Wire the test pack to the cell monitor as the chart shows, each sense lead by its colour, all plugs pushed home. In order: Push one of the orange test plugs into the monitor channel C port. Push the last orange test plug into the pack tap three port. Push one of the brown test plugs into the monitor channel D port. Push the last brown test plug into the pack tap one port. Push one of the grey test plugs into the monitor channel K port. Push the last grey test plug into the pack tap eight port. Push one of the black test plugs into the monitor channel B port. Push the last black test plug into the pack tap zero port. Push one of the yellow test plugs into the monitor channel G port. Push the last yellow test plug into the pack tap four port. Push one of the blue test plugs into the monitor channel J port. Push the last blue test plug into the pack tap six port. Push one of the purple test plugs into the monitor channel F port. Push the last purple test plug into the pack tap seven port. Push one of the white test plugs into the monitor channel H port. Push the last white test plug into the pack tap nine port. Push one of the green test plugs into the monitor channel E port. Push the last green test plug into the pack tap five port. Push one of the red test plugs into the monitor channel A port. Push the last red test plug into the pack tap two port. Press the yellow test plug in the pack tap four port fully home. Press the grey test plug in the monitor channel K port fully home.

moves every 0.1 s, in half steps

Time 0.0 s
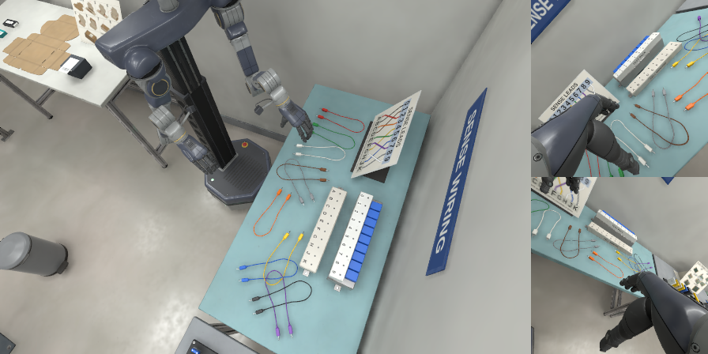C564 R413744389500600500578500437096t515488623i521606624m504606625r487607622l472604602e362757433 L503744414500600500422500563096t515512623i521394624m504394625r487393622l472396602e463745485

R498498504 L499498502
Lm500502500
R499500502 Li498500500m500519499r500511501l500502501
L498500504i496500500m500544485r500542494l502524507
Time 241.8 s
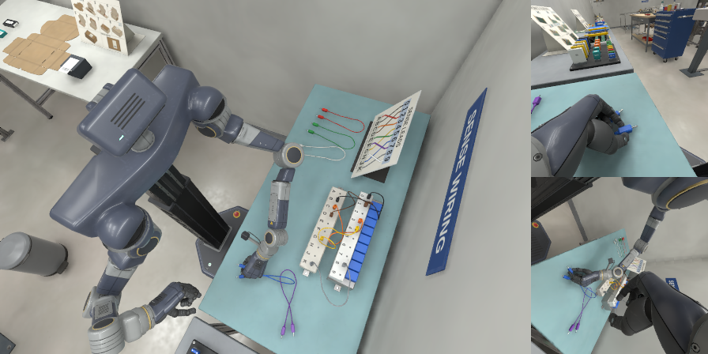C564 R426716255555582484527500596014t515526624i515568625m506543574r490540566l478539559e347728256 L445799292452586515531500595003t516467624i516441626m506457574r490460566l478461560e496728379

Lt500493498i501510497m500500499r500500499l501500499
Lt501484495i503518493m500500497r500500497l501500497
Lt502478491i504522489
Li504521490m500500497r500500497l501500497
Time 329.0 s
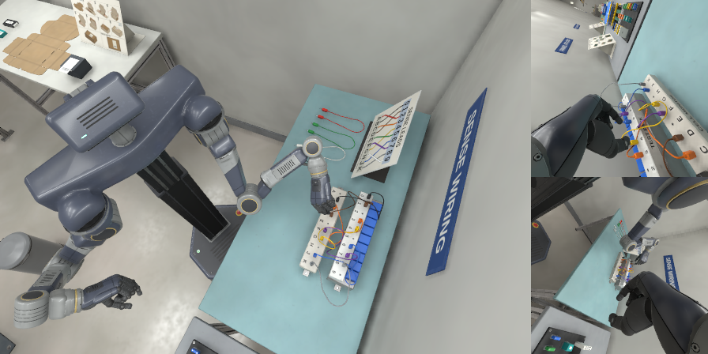C564 R378716258547582467558500581014t515526624i515568625m506543574r490540566l478539559e304728286 L531750337550584477537504593014t515474624i515432625m506457574r490459566l479461559e459743344

L493504553505498519500e525550618
L493508545504498517500e517536611
L493508543504498517500e517524600
L494508547506498518500e516514597
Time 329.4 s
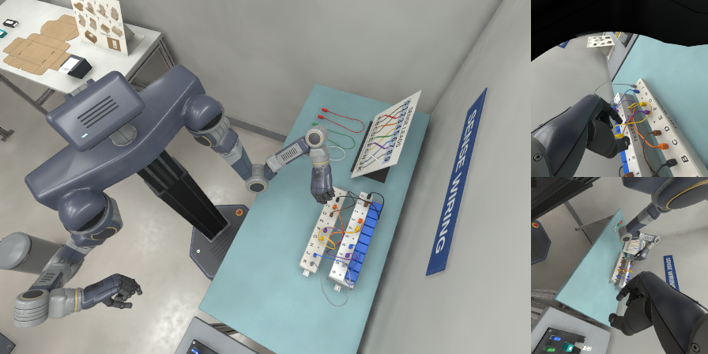C564 R378716259547582467558500581014t515526624i515568625m506543574r490540566l478539559e304728286 L529751346540590480535505594014t515474624i515432625m506457574r490459566l479461559e464751368

L493510553505498519500e515506599
L494510558504496521500e513500596
L493514564506496522500e512492598
L494516573509496525500e510484601
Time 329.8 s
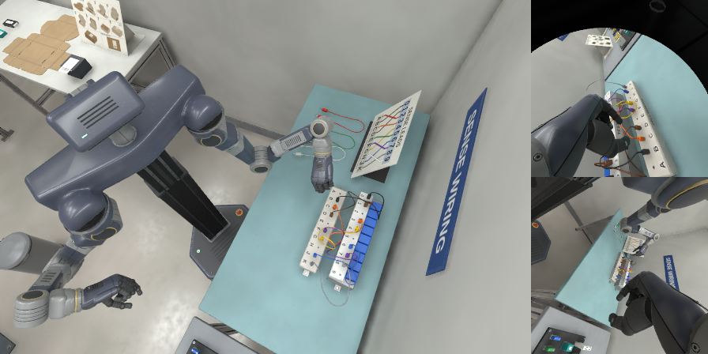C564 R379716258547582467558500581014t515526624i515568625m506543574r490540566l478539559e304728286 L527755360524596486531506595014t515473624i515432625m506457574r490459566l479461559e467752389

L492520583509496530500e508476603
L491526589509496532500e506468602
L490530593510494534500e503462598
L490530593512494535500e503458588
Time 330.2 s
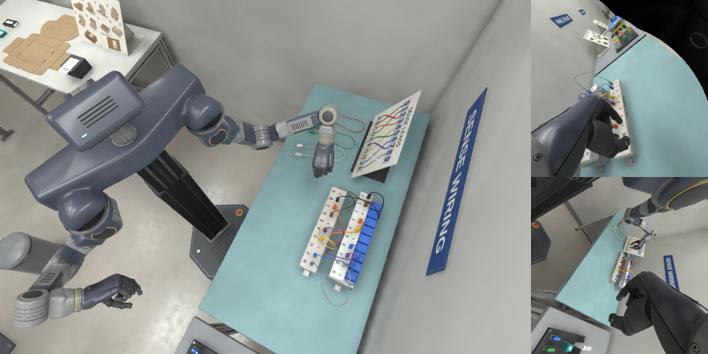C564 R379716259547582467558500581014t515526624i515568625m506543574r490540566l478539559e304728286 L525761380499600494526506596014t515474624i515432625m506457574r490459566l479461559e468745411

L491532589512494535500e506454576
L493534586510494534500e509452567
L493536581510494532500e514450555
L492536577512496533500e520450541
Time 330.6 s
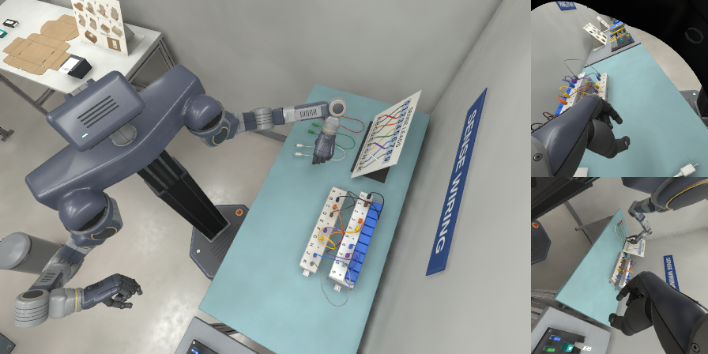C564 R379716259547582467558500581014t515526624i515568625m506543574r490540566l478539559e304728285 L522769399473596502520503598014t515474624i515432625m506457574r490459566l479461559e471735426

L492538572512496535500e529450529
L492544566510494534500e536454517
L491550563510494528500e536458506
L487560564507498516500e526474500
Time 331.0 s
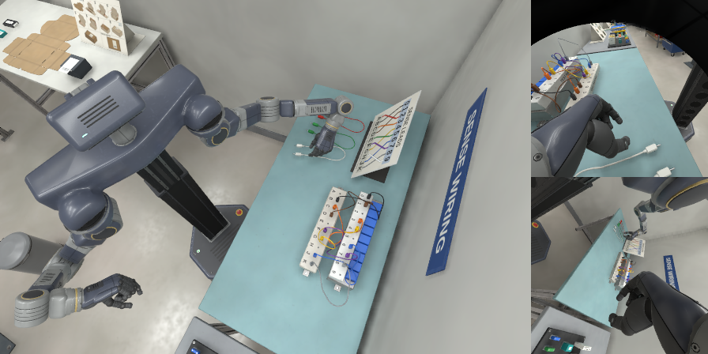C564 R379716259547582467558500581014t515526624i515568625m506543574r490540566l478539559e304728286 L520779413452587508516500599014t515473624i515432625m506457574r490459566l479461559e478724430

L483566558502500505500e516490493
L482562538
L488546519
L493524506
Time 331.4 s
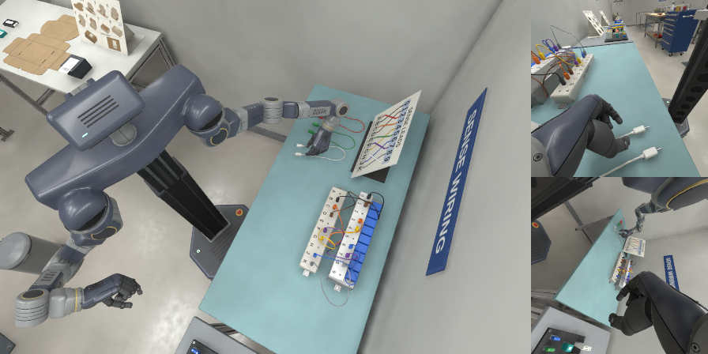C564 R379716259546582467558500581014t515526624i515568625m506543574r490540566l478539559e304728286 L517791421450587508516501599014t515474624i515432625m506457574r490459566l479461559e481724428

hold
hold
hold
hold
hold
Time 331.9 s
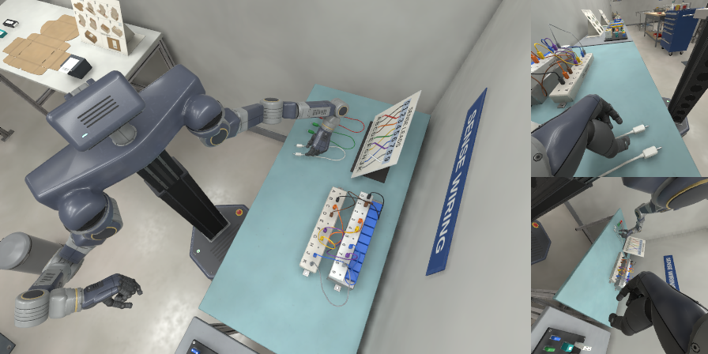C564 R379716259546582467558500581014t515526624i515568625m506543574r490540566l478539559e304728286 L517791421451587508517500599014t515474624i515432625m506457574r490459566l479461559e481724428

L496498498
L497498497
hold
hold
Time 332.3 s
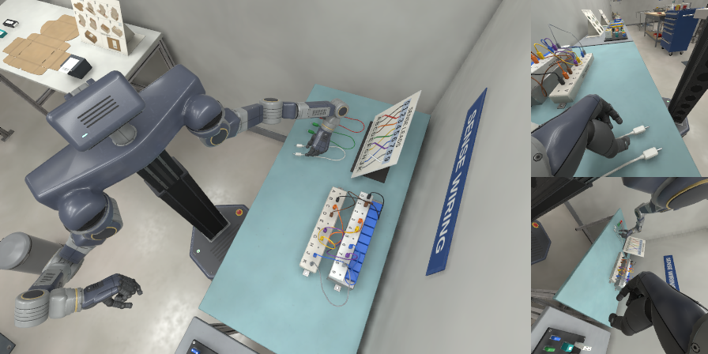C564 R379716259546582467558500581014t515526624i515568625m506543574r490540566l478539559e304728286 L517791420451587508517500599014t515474624i515432625m506457574r490459566l479461559e481724428

L486502503
L472504506
L463510506
L464518505
